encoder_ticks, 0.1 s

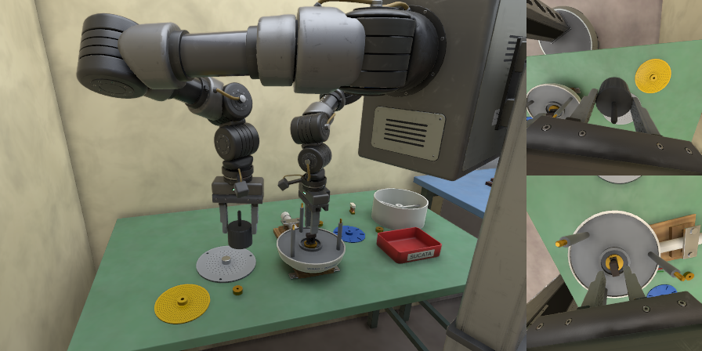R joints 79 -14 -117 95 -67 -13 -46, 343 57 136, 0 0 -100, 91 -42 0, 32. L joints 92 48 -121 136 -68 -20 131, 341 308 221, 0 0 -100, 68 73 0, 57. Torso joints 916. Base. Camera -210 676 596, 73 -58 -35, -62 -78 0
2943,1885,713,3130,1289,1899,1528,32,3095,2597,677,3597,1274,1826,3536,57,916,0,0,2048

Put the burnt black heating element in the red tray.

2938,1884,709,3123,1292,1896,1523,32,3095,2598,677,3598,1274,1826,3536,47,916,0,0,2048
